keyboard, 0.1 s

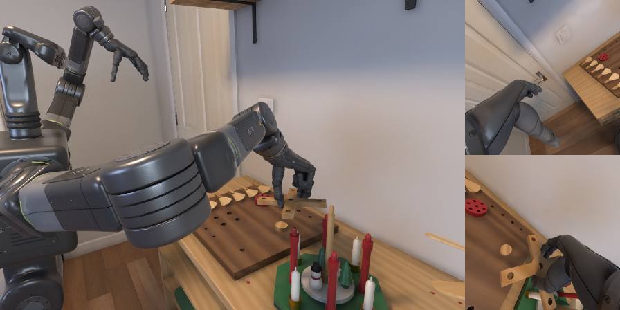R 131 286 604, 4 100 -7, 85 0 52, 46, tips 15 15 124, 23 78 125, 6 75 125, -10 42 57, -22 41 51. L -377 -16 1044, 0 100 0, -86 0 -52, 96, tips 15 12 123, 21 -106 124, 4 -106 125, -13 -107 122, -28 -104 102. Base. Camera 437, -1 27 96, 100 4 0

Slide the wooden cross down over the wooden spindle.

R> d3 r13 s18 k1 l1 x15 ring -1 1 -1
